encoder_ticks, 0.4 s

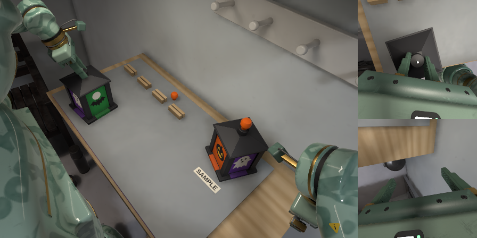R joints 94 68 -69 118 -144 113 -89, 506 -342 244, 43 -10 -90, 89 19 41, 110. L joints 119 105 -101 137 -120 96 -18, 348 391 187, 31 -13 -94, -39 -92 0, 30. Torso joints 298. Base. Camera 162 -286 695, 46 47 -76, 76 -65 6
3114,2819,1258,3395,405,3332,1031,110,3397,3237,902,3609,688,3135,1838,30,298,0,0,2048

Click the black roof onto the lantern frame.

3113,2819,1258,3395,405,3331,1031,110,3398,3232,910,3607,695,3147,1835,20,299,0,0,2048
